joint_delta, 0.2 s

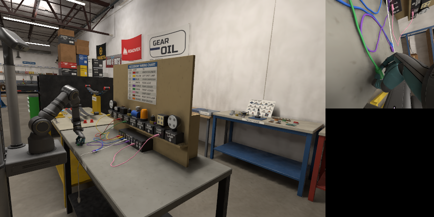R joints -8 38 39 119 -47 80 137, 296 118 885, -37 -16 -91, 38 -92 0, 4, tips 15 27 90, 16 50 91, 5 37 55. Torso joints 581. Base. Camera -27 -1240 1383, 64 76 -15, 77 -64 4

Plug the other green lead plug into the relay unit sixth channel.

R536437522517490499402496t501504498i501496498m500500499 B500500500
